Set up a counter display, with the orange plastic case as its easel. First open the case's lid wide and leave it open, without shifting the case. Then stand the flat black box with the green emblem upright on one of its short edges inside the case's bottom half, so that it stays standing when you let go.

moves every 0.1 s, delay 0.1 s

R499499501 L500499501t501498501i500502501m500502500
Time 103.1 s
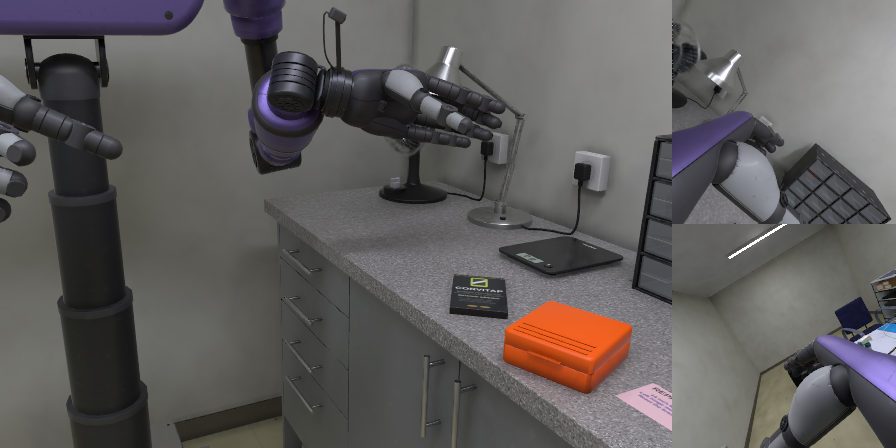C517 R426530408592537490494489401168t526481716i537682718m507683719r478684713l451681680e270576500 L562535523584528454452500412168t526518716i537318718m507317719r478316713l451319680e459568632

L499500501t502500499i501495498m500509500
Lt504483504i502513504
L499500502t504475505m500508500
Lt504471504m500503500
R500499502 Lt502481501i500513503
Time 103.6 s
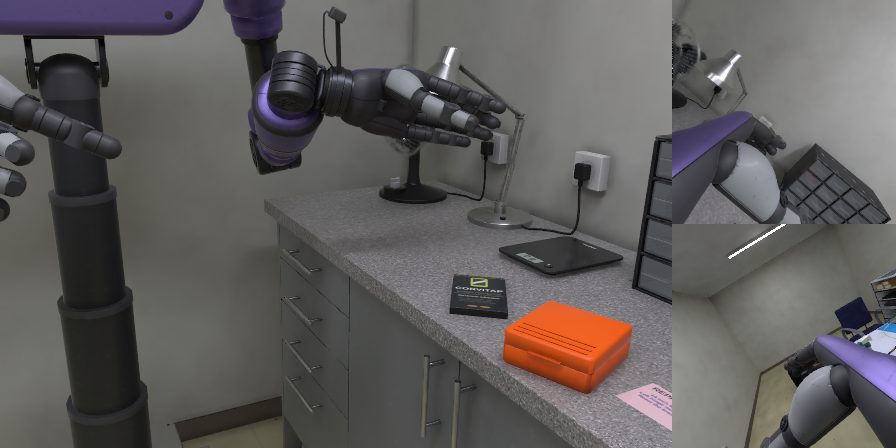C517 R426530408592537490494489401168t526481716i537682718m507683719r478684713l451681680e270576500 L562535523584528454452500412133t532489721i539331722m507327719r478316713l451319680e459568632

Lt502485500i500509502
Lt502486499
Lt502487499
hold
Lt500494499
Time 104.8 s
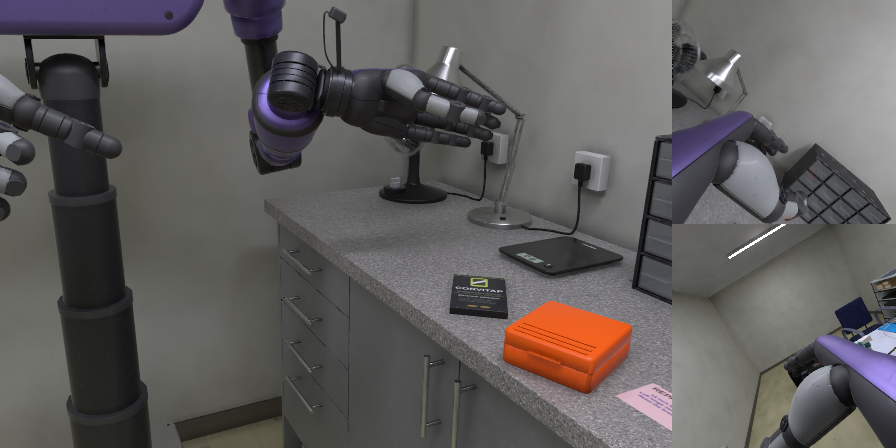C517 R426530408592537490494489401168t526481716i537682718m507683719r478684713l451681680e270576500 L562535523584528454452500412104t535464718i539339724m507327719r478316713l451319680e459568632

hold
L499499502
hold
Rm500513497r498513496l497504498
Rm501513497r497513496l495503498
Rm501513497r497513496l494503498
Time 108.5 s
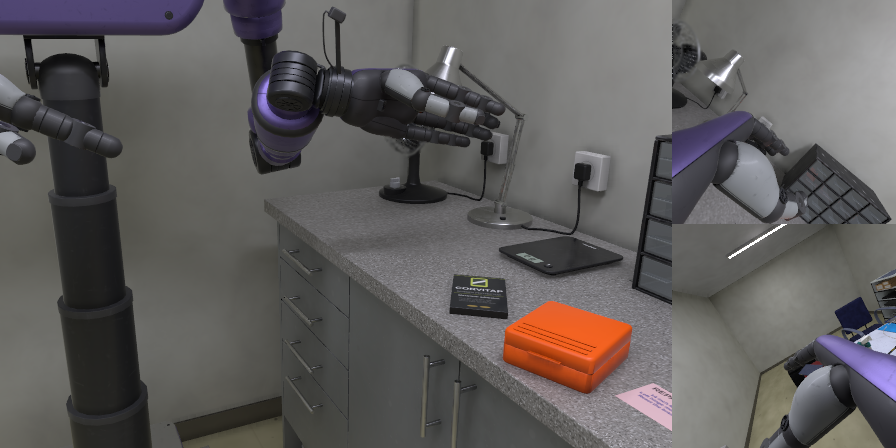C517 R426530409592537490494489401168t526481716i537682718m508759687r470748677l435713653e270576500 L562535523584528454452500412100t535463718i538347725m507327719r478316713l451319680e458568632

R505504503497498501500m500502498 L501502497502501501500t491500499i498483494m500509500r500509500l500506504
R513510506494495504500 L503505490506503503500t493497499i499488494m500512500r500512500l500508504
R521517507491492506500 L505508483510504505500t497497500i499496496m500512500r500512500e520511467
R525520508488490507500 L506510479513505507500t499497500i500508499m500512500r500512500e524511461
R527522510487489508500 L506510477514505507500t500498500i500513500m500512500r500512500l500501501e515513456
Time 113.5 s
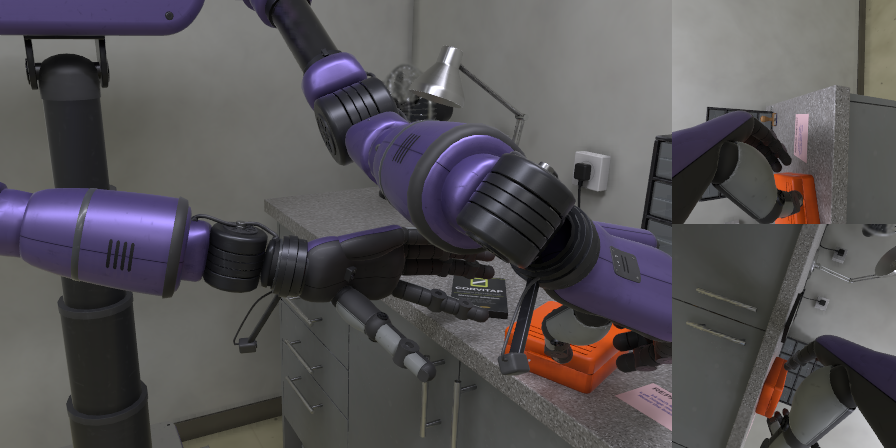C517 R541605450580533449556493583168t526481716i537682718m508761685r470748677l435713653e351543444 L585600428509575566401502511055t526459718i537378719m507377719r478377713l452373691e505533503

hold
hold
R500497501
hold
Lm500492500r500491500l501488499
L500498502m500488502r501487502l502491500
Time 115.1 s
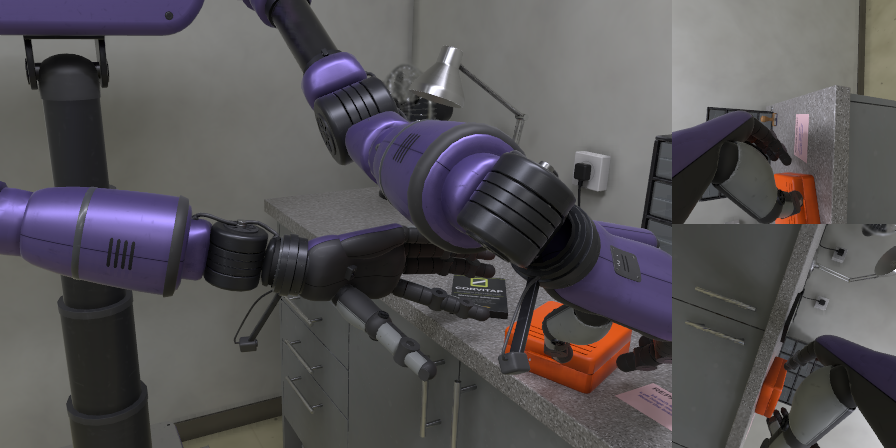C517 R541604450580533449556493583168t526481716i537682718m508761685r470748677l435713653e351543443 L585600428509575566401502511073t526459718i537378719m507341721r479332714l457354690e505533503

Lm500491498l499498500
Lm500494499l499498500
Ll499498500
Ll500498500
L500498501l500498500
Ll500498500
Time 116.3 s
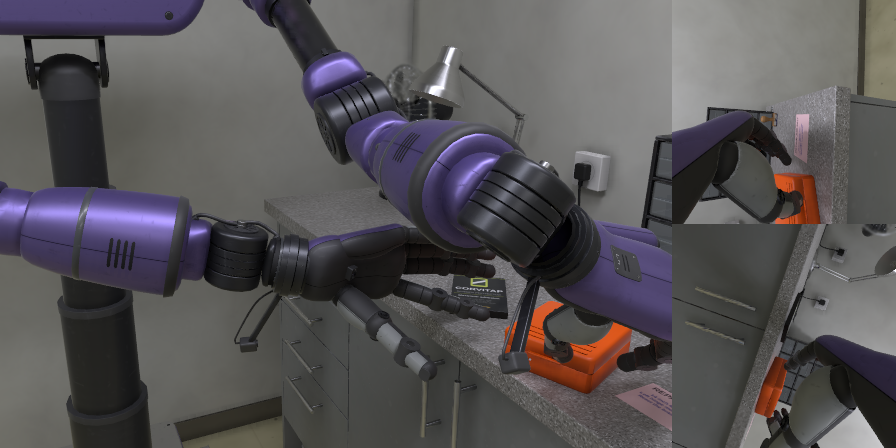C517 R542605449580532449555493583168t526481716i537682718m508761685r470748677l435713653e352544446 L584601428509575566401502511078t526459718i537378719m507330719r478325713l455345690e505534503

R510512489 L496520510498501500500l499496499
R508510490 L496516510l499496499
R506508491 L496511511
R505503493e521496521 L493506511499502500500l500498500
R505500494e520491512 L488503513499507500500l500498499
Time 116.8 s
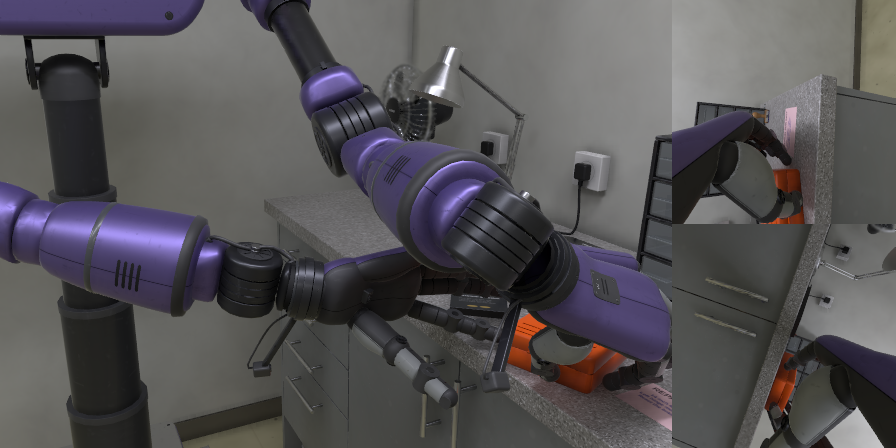C517 R548611442581532450554493584168t526481716i537682718m508761685r470748677l435713653e358548459 L582610433510577564401502513078t527459718i537378719m507330719r478325713l453339689e504542511

R504497495e519490508 L486501514500508500500l500496499
R503496497e518490506 L488501513501504500500l499495499
R502497492e517490505 L491502511502503501500
R503498488 L492503510502506502500l499494498
R502497488 L494503510502505502500
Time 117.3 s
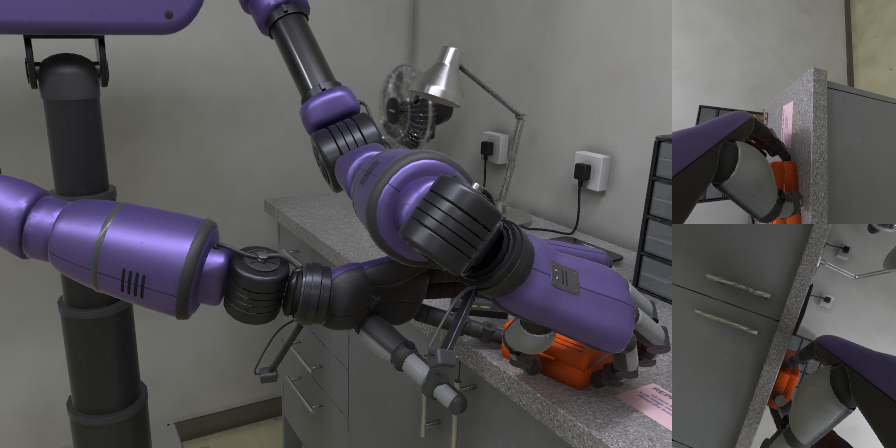C517 R550612441582532452553493585168t526481716i539690715m508761685r470748677l435713653e361545459 L577611437520578559404503528084t527459718i537367720m507330719r478325713l452333687e503552526

L496503509502501501500
Ll500502501
Ll501504502
R502496492
Ll500499500
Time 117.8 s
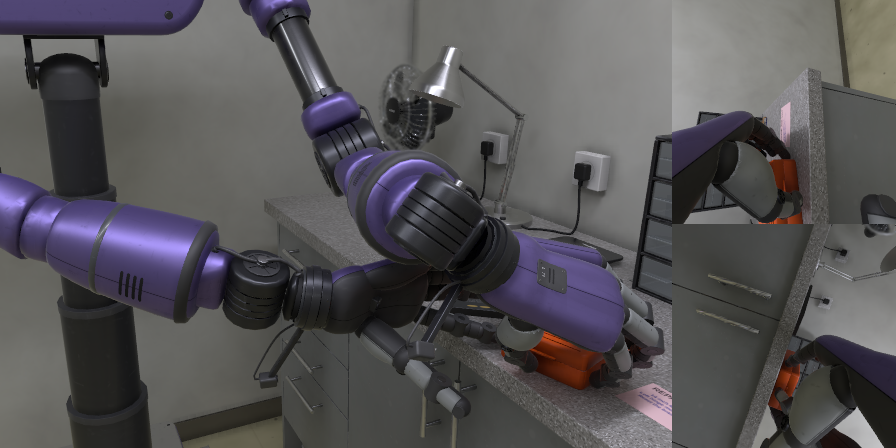C517 R550612441582533453551493585168t526481716i539691715m508761685r470748677l435713653e361545458 L577611438522577559405504531084t526459718i537366720m507330719r478325713l452333687e503553528

Re514492506
Ll499497499
R502497492e515491505 Ll499497499
Re515490505
hold
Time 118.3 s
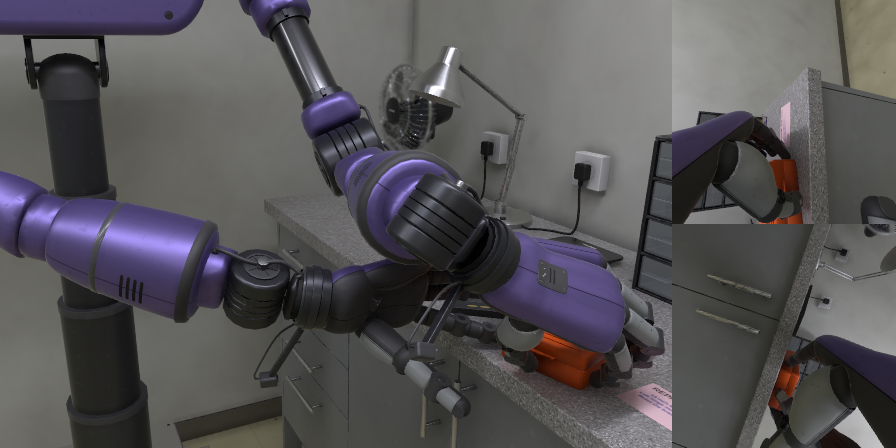C517 R550612441582533453552493585168t526481716i539691715m508761685r470748677l435713653e362543455 L577611438522577559405504531084t526459718i537366720m507330719r478325713l451329685e503553528

Re515492506
hold
Re515491506
hold
Re516492507
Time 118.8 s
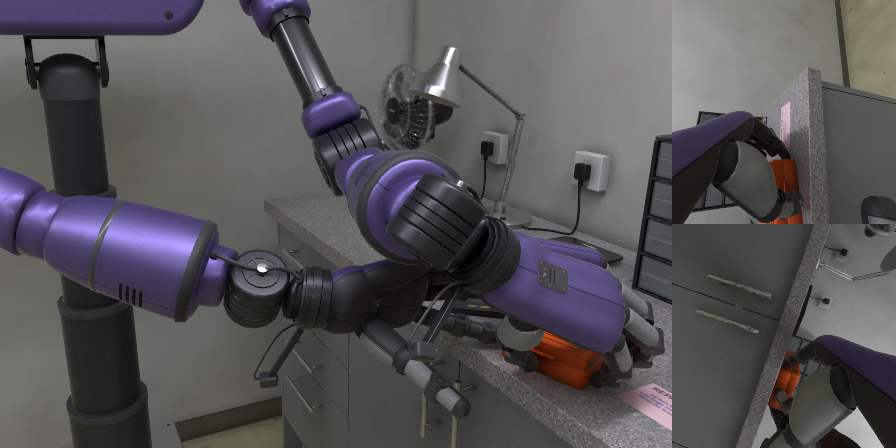C517 R550612441582532453552493585168t526481716i539691715m508761685r470748677l435713653e362540452 L577611438522577559405504531084t526459718i537366720m507330719r478325713l452330686e503553528

hold
Re515492507
R502498493
R503498489 L497503506
R503498482
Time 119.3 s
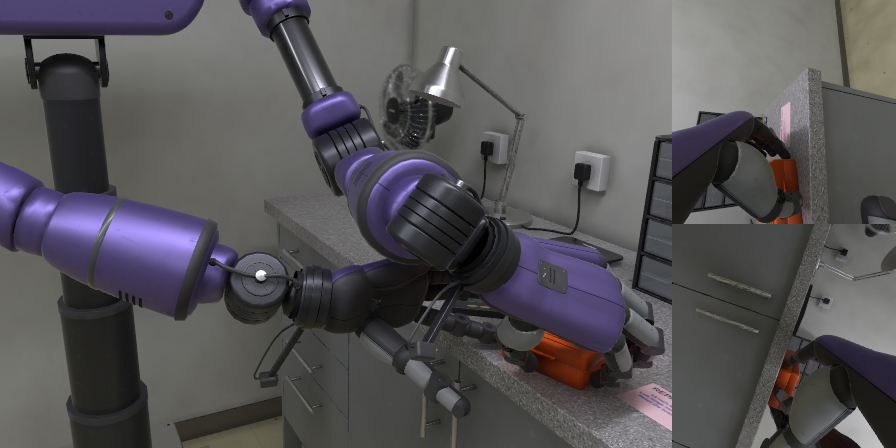C517 R550612441582532453552493585168t526481716i539692715m508761685r470748677l435713652e363538450 L577611438522577559405504531084t526459718i537366720m507330719r478325713l452330686e503553528

R504498478e521486506 L496504507501500502500
R504498476e522486508 L496505508501502502500
R504497478e521490513 L495505510501505502500
R504497482e519494516 L495505512502507503500
R504497484e517497517 L497504513503510503500
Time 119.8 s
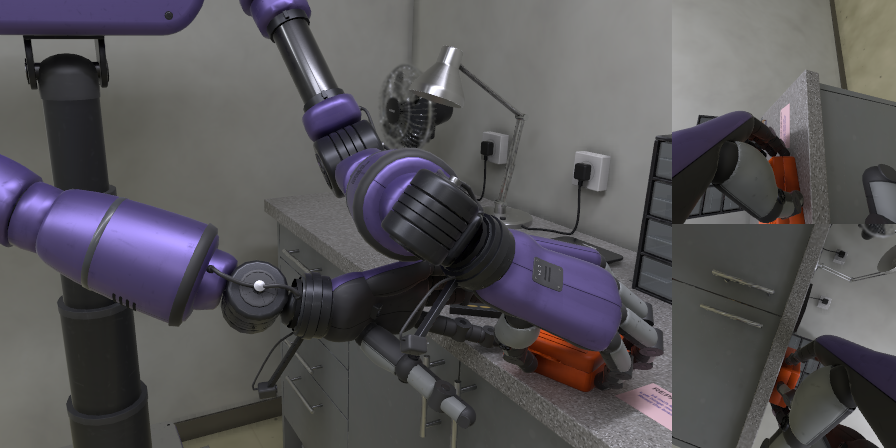C517 R551612436583532455549492587168t526481716i541698712m508761685r470748677l435713652e366534447 L577611439526578557408504538089t529459718i538358721m507330719r478325713l452330686e505555534

R503498484e515499517 L499504513503512504500
Re514499517 L499504512503509504500
R500499485 L500504512
hold
hold
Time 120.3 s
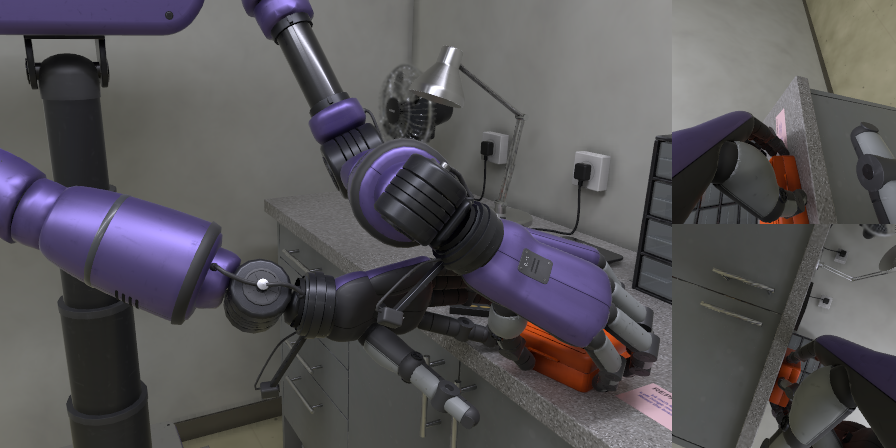C517 R551612436583533455550493586168t526481716i541702710m508761685r470748677l435713652e366534448 L577610440531579553414500550090t535460718i537358721m507330719r478325713l452330686e507557541

L499504510503502501500
R500500485 L501503510506504505500
L502501510509506508500
R500501484 L503500508510505510500
R500503484 L503500507510503510500
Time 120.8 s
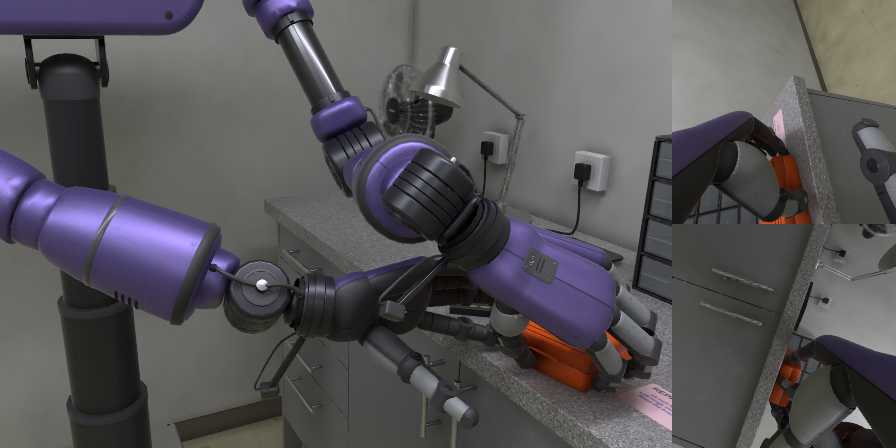C517 R551612436583532455550492586168t526481716i539703710m508761685r470748677l435714652e366534448 L577609440529577557416491554091t538461718i536357721m507330719r478325713l452330686e509555539

L503501507510501509500
R499503485 L503502508510501509500
R499504485 L502502508510501509500
L502503508510501509500
R501501488 L502504508509501509500
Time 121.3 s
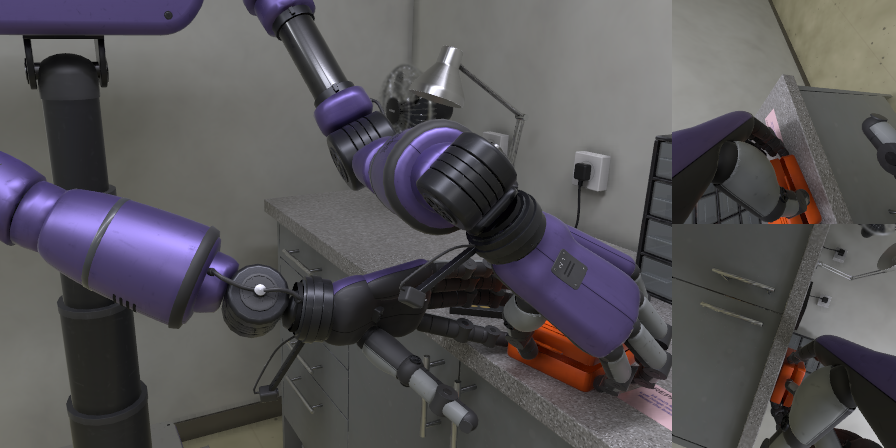C517 R551613435583532455550491586168t526481716i539701710m508761685r470748677l435714652e366534448 L579607439520573566419475553090t532461718i536358721m507330719r478325713l452330686e511548528

L500504507509500509500
R504500490 L499505507509498508500
R504500491 L499505506509497508500
R503500492 L499505506509498508500
L498505507508498507500
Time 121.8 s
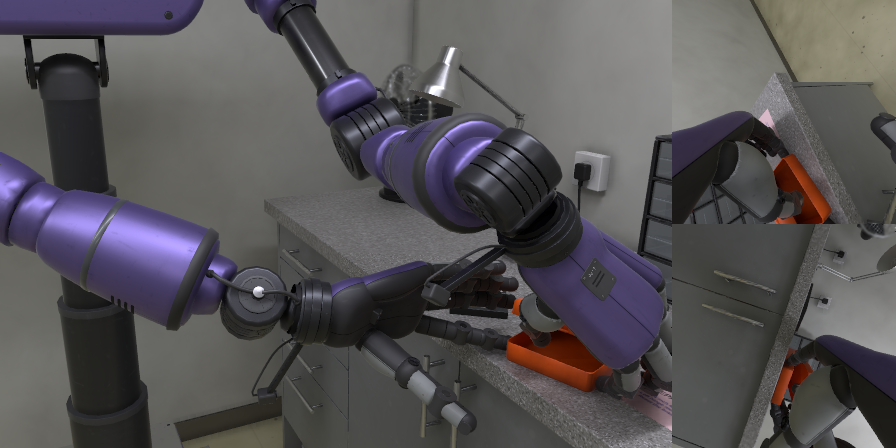C517 R550614435583532455550491586168t526481716i538697712m508761685r470748677l435714652e366534448 L580606437512566574422461548088t527459718i536359720m507330719r478325713l452330686e513540517

R504499491
hold
hold
hold
R500498495 L500506506501499502500
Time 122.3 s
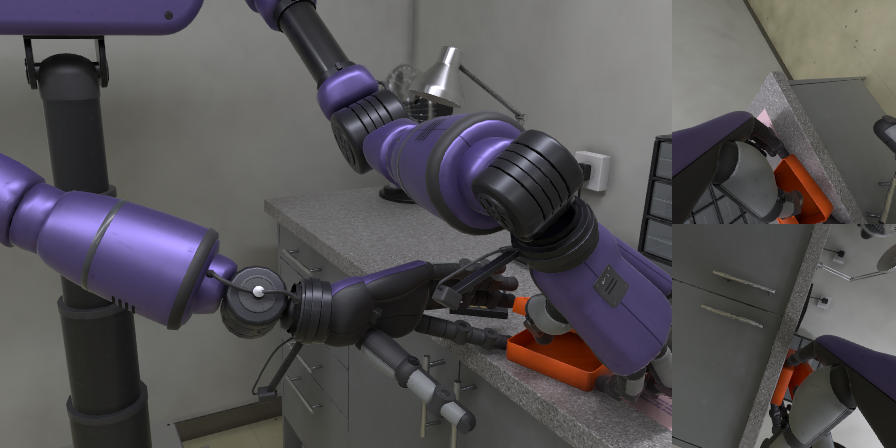C517 R550613436583532455550491586168t526481716i538696713m508761685r470748677l435714652e366535448 L581605437511564576422458547088t527459718i535360720m507330719r478325713l452330686e513539516

R497497501 L503506502498500500500
R496496505 L505505499497501498500
R495495508498506501500 L505503497496501498500t499500500i501510499
R496497507 L504501497t498500500i501504500
R496498505 L503498498t499500500i500503500
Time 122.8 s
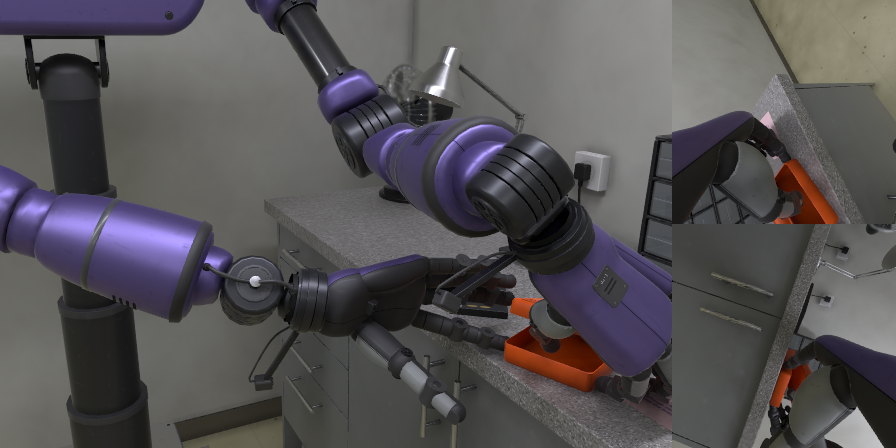C517 R548612439580533450554494584168t526481716i537684718m508761685r470748677l435714652e360540449 L584608435515569571421465551080t527459718i536376719m507330719r478325713l452330686e513542519

R494497507 L504497497i500501500
R493495508 L504497496
R495496507 L502497498i500501500
hold
L500499502499501499500
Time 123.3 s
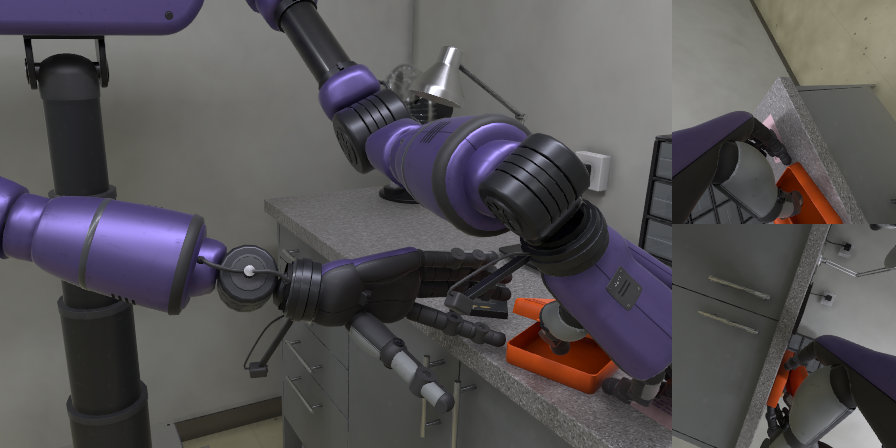C517 R546611441579533449556494583168t526481716i537683718m508761685r470748677l435714652e356543450 L585607433514568572421463550079t526459718i537378720m507330719r478325713l452330686e513539516

hold
hold
R497498501 L499498502
R497499502 L499498502
hold
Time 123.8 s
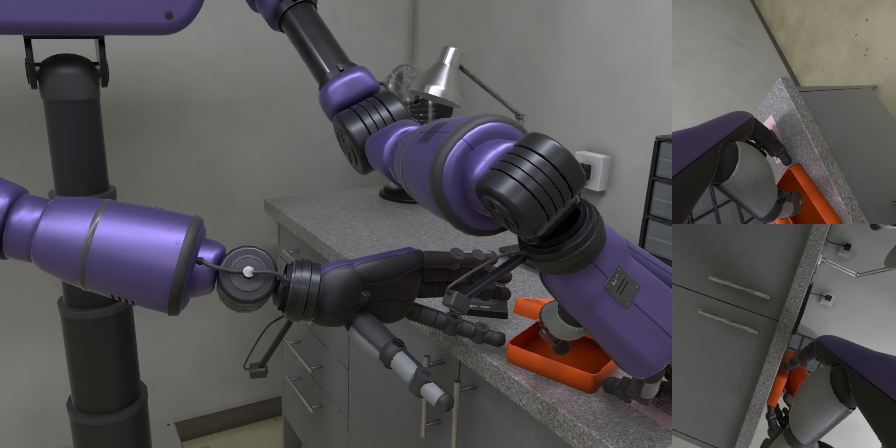C517 R546611441579533449556494583168t526481716i537683718m508761685r470748677l435714652e356544450 L586607434515568571422464551078t526459718i537378720m507330719r478325713l452330686e514540517

L499499501
hold
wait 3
R498500502
R498501503
hold
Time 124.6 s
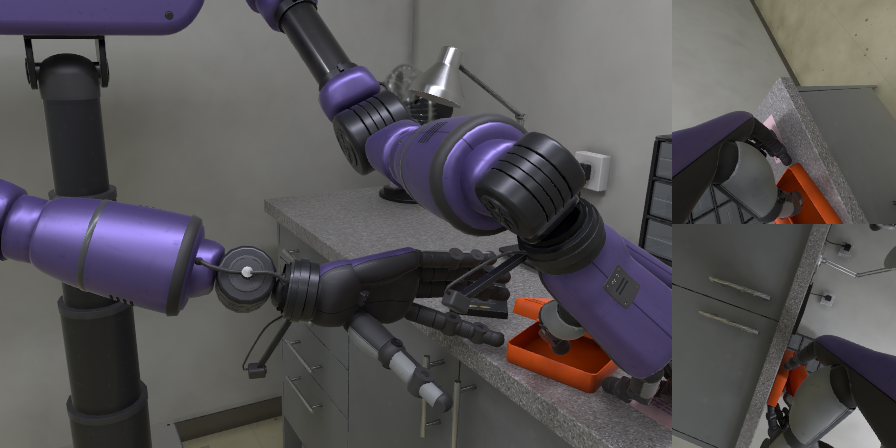C517 R545611441579533449556494583168t526481716i537683718m508761685r470748677l435714652e356544450 L586607434515568571422464551078t526459718i537378720m507330719r478325713l452330686e513540517

hold
hold
R484495506 L501493503
R469491510501500500500 L503486504
R457490509504499499500 L505478507
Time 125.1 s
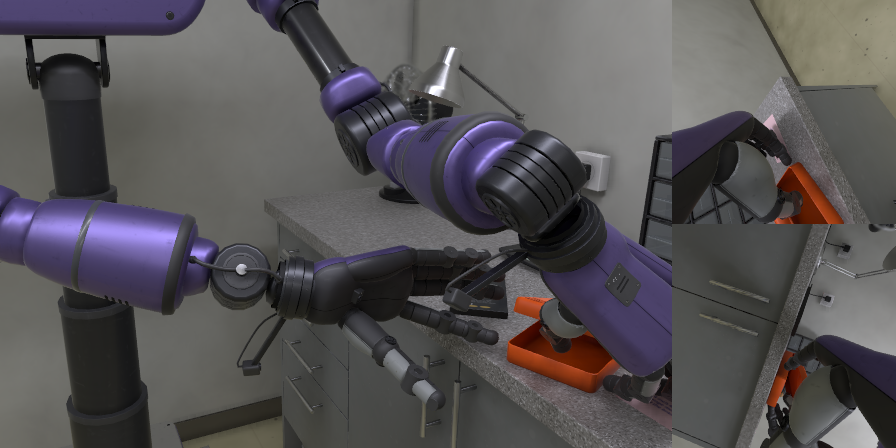C517 R539610443579534449556494582168t526481716i537683718m508761685r470748677l435714652e348547447 L587605435515568572422464551078t526459718i537378720m507330719r478325713l452330686e514540518

R454489506506499498500 L506473509
R453490500508500499500 L511472513500501500500
R454490497509500500500 L514473515
R454491495509500500500 L515474517501501501500
R453491494509500500500 L516475518501502501500
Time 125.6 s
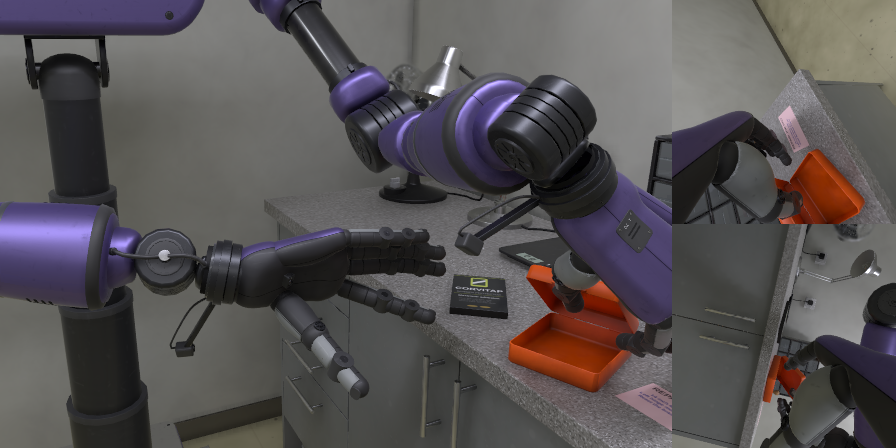C517 R511604442579541455556480581168t526481716i537683718m508761685r470748677l435714652e321550434 L593589441518569570424465554078t526459718i537378720m507330719r478325713l452330686e521540525

R453491494510500500500 L517478520501502500500
R453490494510500500500 L519480521501502500500
R453491494510500500500 L521484522501502500500
R453491494510500500500 L522486523501503500500
R453491494509500500500 L522490525502504501500
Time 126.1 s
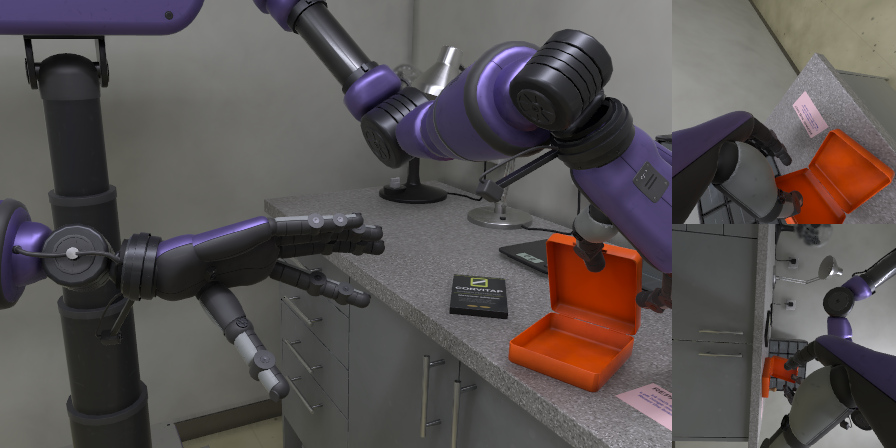C517 R488599439579548463556466576168t526481716i537683718m508761685r470748677l435714652e295546423 L603580451522569569427465559078t526459718i537378720m507330719r478325713l452330686e528540536

R453491494509500501500l499503496 L522493525501504500500
R455491495509500501500 L521498525501504500500
R457492495509500501500 L520500524501504500500
R462493496508500501500 L517501521500504500500
R467494496507500501500 L514502517500503500500
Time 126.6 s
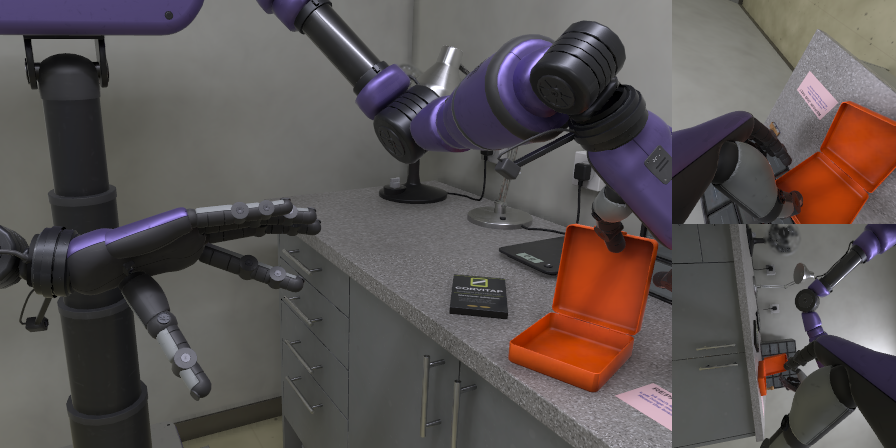C517 R465595436579554472556454569168t526481716i537683718m508761685r470748677l435715651e273537416 L614579463528569567433464565078t526459718i537378720m507330719r478325713l452330686e534541549

R474495497506500500500 L508501510500502500500
R479496498504500501500 L502500504
R488499500502500501500
hold
R500500502
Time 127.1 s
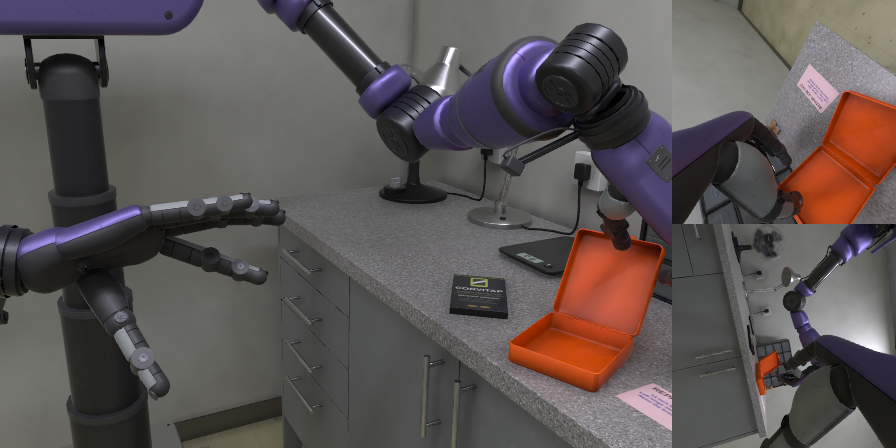C517 R456593434579556475556450566168t526481716i537683718m508761685r470748677l435715651e265533415 L616579465529569567434464566078t526459718i537378720m507330719r478325713l452330686e535541552

hold
hold
hold
R499500501
hold
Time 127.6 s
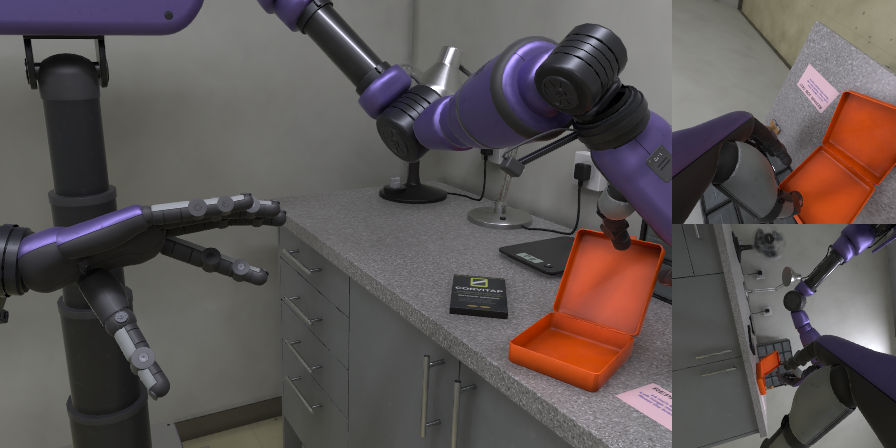C517 R456593434579556475556450566168t526481716i537683718m508761685r470748677l435715651e265533414 L617580465529569567434464566078t526459718i537378720m507330719r478325713l452330686e535541552

R499500501
hold
hold
hold
L489490496497498500500t500523500i500477500m500524500r500524502l499514505
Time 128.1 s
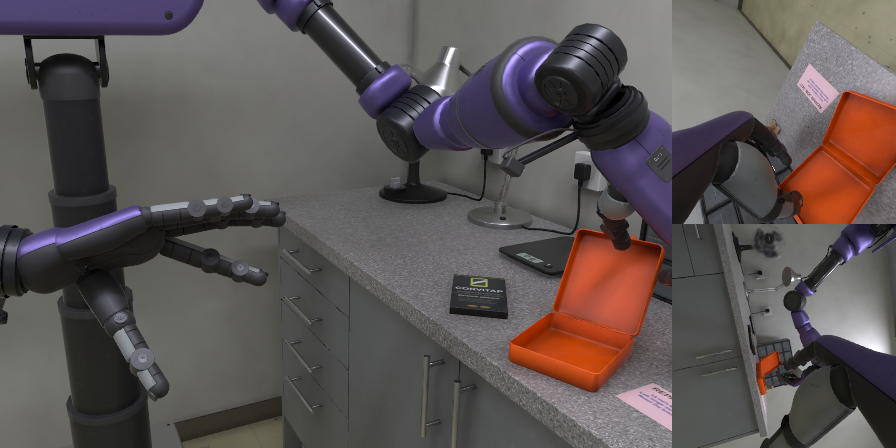C517 R456593434579556475556450566168t526481716i537683718m508761685r470748677l435715651e265532414 L617580465529569567434464566078t526459718i537378720m507330719r478325713l452330686e535541552

L478480491494496501500t500531500i500471500m500516500r500518501l500512505
L467474494490494502500t500535499i500466499m500502499r500506499l501500500
L461476503487491502500t500529499i500475499m500482499r500486499l501488496e489508494
L462484516486489503500t501520501i500473500m500476500r500482499l499481492
L466493526487489504500t501520498i500483500m500479500r500480500l499483492
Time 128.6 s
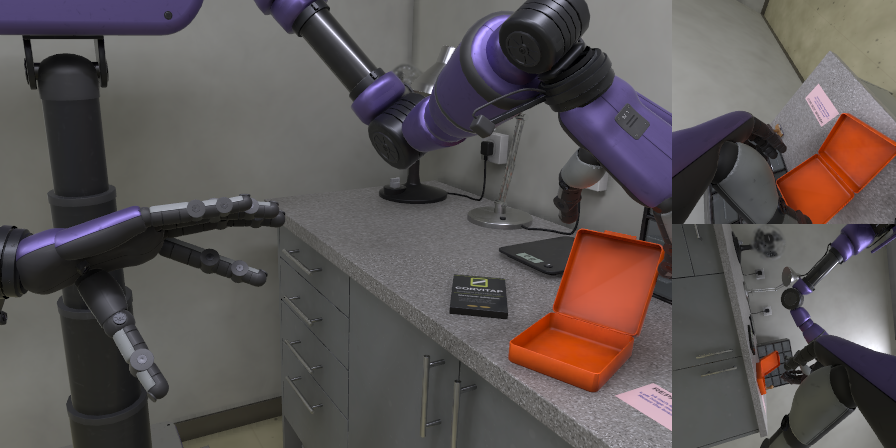C517 R455593434579556475556450566168t526481716i537683718m508761685r470748677l435715651e265532414 L599569464521582552427478564150t526506718i537330720m507329719r478329713l452332687e530547556

Rl499503496 L468499530487489505500t500513498r500488500l499488494
L467500531488488505500i500496499r500493500l499494497
L467500532489488505500
Rl499503496 L467501532489488506500
L467502533489488506500l500499499
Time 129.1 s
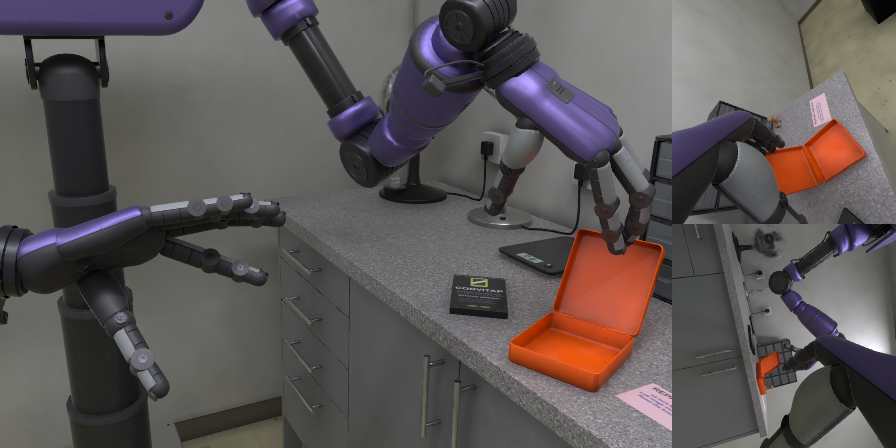C517 R456593434579556475556450566168t526481716i537683718m508761685r470748677l434717648e265532414 L579569480507597525416493553168t526519716i537321719m507317719r478316713l451321681e513562574

Rl499502497 L466502533489489505500
Rl499501499 L467503533489489505500
L469506534489489505500
L477515537489490505500
Rl501499502 L486524541489490504500
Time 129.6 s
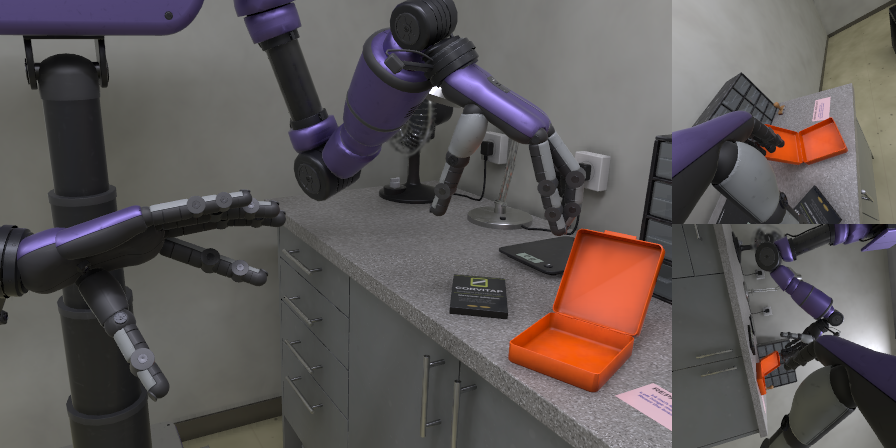C517 R456593434579556475556450566168t526481716i537683718m508761685r470748677l433718647e265532414 L564572495500600500408499539168t526519716i537321719m507317719r478316713l452325683e486573593

L498533542490491504500
Rl500499501 L506537541491492503500
Rl499502497 L510538538492492502500
L510535535493492501500e470497524
Rl499503496 L509530530495493501500e488492532
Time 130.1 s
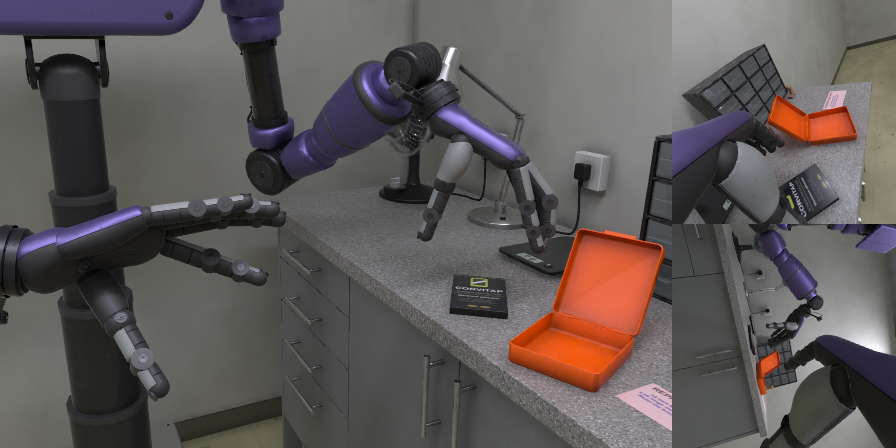C517 R456593434579556475556450566168t526481716i537683718m508761685r470748677l434715650e265533414 L566590513495598481404500527168t526519716i537321719m507317719r478316713l452325683e458574615

L507524525496495500500e502488537
Rl499503496 L504514515497497499500e507493521
L501505506499498499500e507500500
hold
Rl500501499
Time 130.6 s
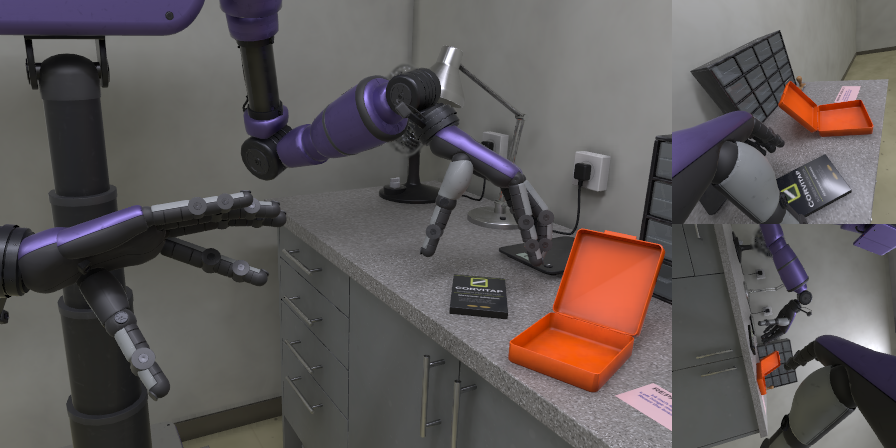C517 R456593434579556475556450566168t526481716i537683718m508761685r470748677l433717647e265532414 L568597519495597476403501523168t526519716i537321719m507317719r478316713l452325683e456569629

hold
hold
Rl500499501 L500500502
Rl500499502
Rl501498502
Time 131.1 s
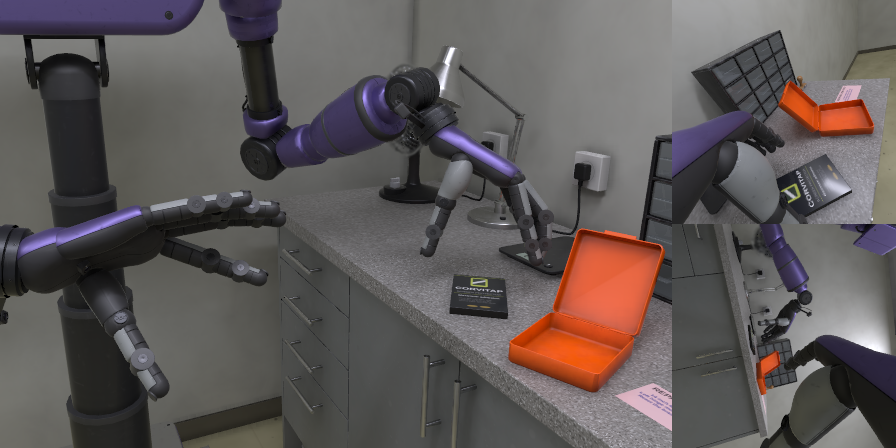C517 R456593434579556475556450566168t526481716i537683718m508761685r470748677l433717648e265532414 L568597519496597476403501522168t526519716i537321719m507317719r478316713l452325683e456570629

Rl501498502
Rl499502497 L500500501
Rl499503497
hold
Rl499503496 Li498497499m500522499r500509501l499495498
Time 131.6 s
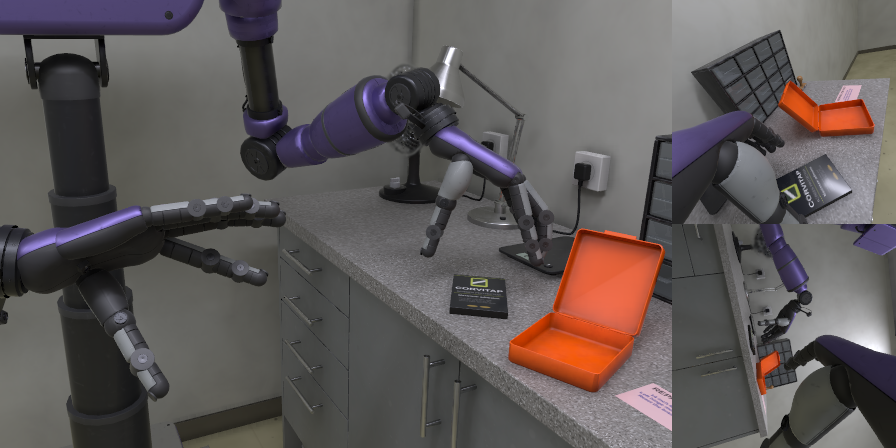C517 R456593434579556475556450566168t526481716i537683718m508761685r470748677l434715650e265532414 L568597519496597476403501522168t526519716i537321719m507317719r478316713l452325683e456570629

Rl500501499 Li494497499m500566483r500549497l501521507
Rl500499500 Li491497498m502595443r503603458l508576500
Rl500499501 Lm504576417r505598413l512606458
Rl500499501 Li496500500m503535435r499553413l508576422
Rl501498503 Li498500500r501510451l502528431
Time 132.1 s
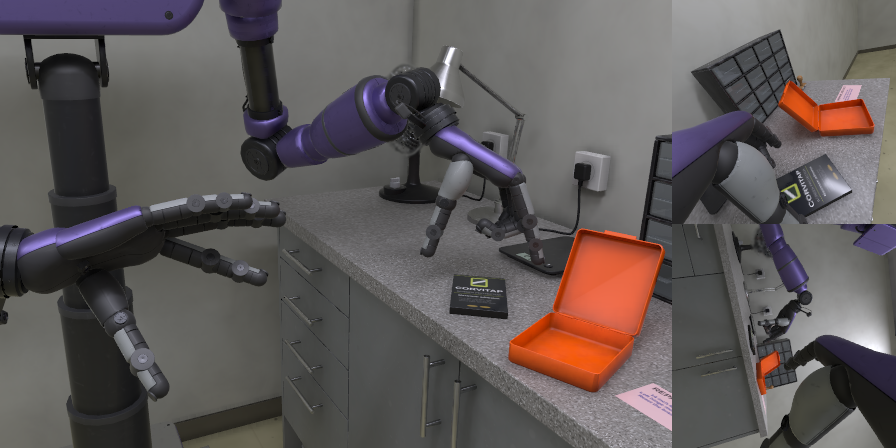C517 R456593434579556475556450566168t526481716i537683718m508761685r470748677l434716649e265532414 L568597520496597476402501522123t526519716i527317717m510423638r481431632l462432642e456570629

Lm501501492r501499486l501501468
Lr501500496l501499489
Rl500500499 Lt500493502i500502501r501499497l501499494
L499505502t500484502i500511502e514500498
Rl500500499 L499512501t500484501e519495509
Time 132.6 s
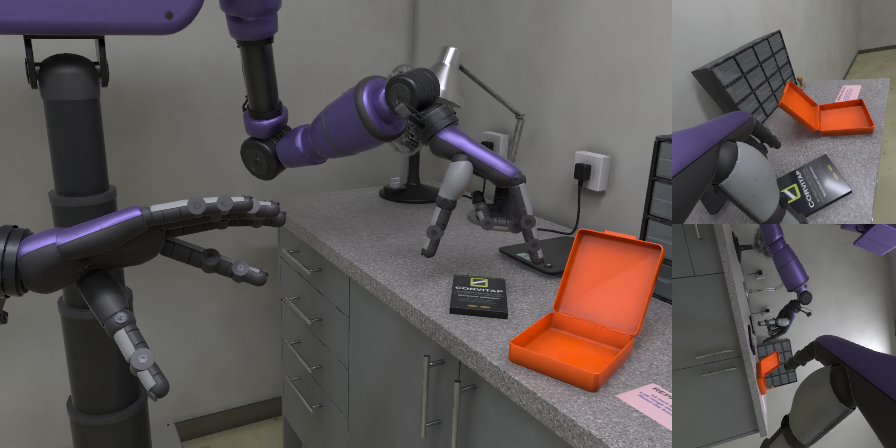C517 R456593434579556475556450566168t526481716i537683718m508761685r470748677l435713652e265532414 L568598519496597476403501522112t526511718i526323719m511424630r483430616l462432605e457569630

L499518502t500489500i500513501e521492514
Rl500500501 L499520501t500492499i500512500e520492514
L498520501t500496500i500511500e514496506
L498518501t500495500i500503500e506502496
L498515502t500498500i499500500e503505491
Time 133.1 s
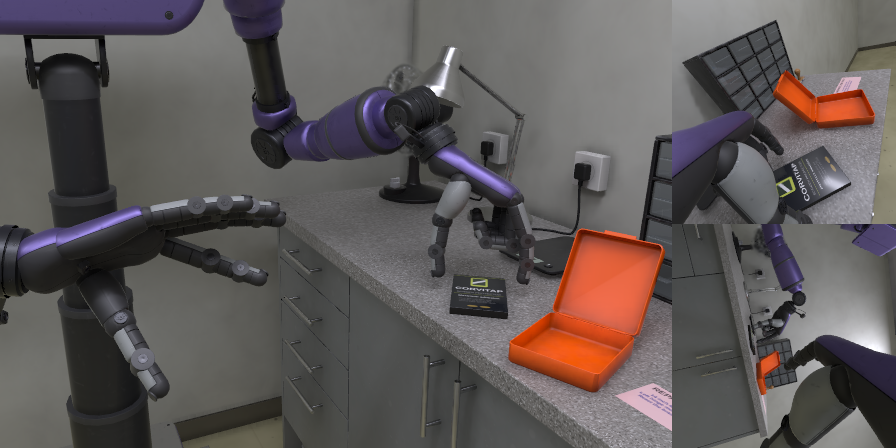C517 R456593434579556475556450566168t526481716i537683718m508761685r470748677l435713652e265532414 L568608519495597477403501522088t526497718i526341720m511424630r483429616l462432605e461564640

Rl500500499 L499513502t500491501i500506501m500500497r500500497l501499498e503505489
L499509501t499500500i500499500m499500500r500500499l501500500
Rl500500499 L499506501t500492500i501508500m500500498r500500498l501500498
Rl500500501 L499505501t501485500i501515500m500500494r500500495l501499496
Rl500500501 L499505501t501481500i501519500m500501494l501499495
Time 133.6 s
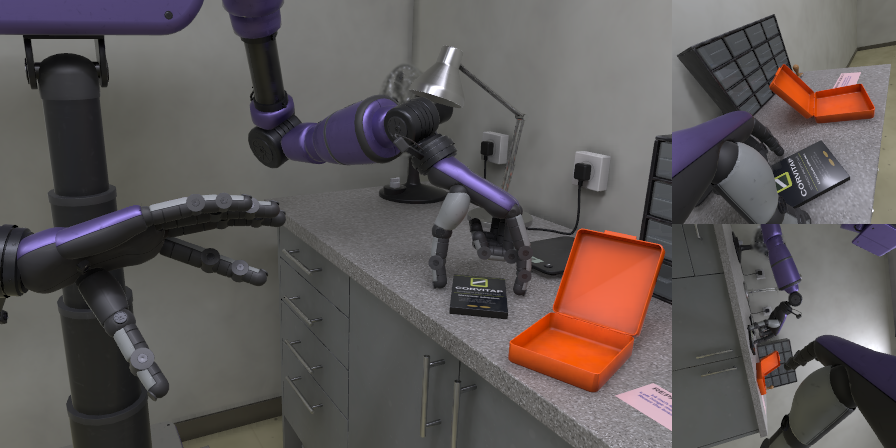C517 R455593434579556475556450566168t526481716i537683718m508761685r470748677l435714652e265532414 L567612519494597477403500523077t526490718i527349720m511424626r483429613l463431602e460564640

Lt500505500i499493500m500500504r500500503l500501502
Rl500500499 Lt499511499i499485499r500500504l500501503
Lt499515499i499481498r500500504l500500503
Rl500500499 L499505502t499503499i500498499r500500502l500500502
Lt499488500i500512500
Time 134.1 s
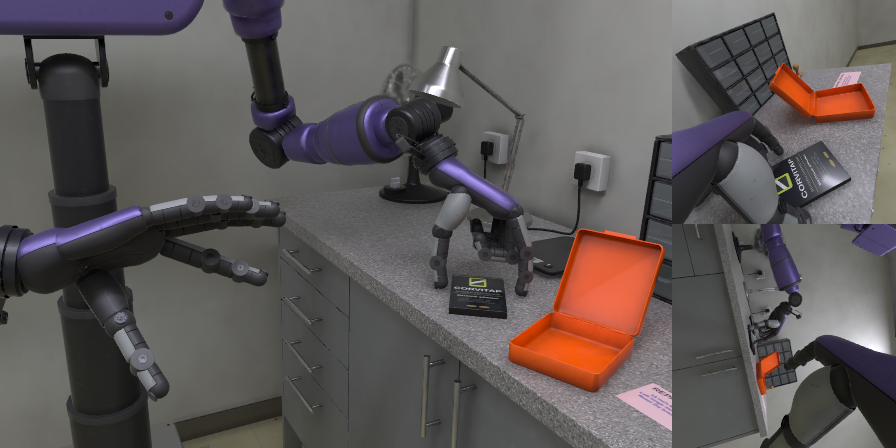C517 R456593434579556475556450566168t526481716i537683718m508761685r470748677l435713652e265532414 L568612519494597477403499522084t528491717i526339719m511424630r483430615l462431604e460564640

Rl500500501 Li500515501
Rl500500501 Lt499486500i500514500l501500500
Lt498488500i500513500
Lt498489500i500512500
Lt498489500i500505500
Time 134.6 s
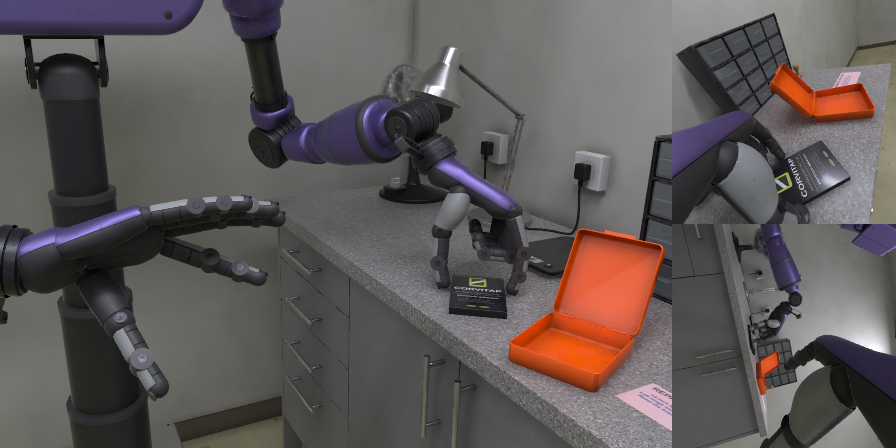C517 R455593434579556475556450566168t526481716i537683718m508761685r470748677l435713652e265532414 L567612519494597477403500522064t527482718i526359719m511424630r483430616l463432605e460564640

Lt499499500i500501500
Lt499495500i501505500m500500497r500500497l500500498
Lt499491500i501510500m500501494r500500495l501500495
Lt499488500i501511500r500500495l501499495
Lt499487499i501511499m500500494r500500495l502499496
Lt499486499m500500494r500500495l501499496
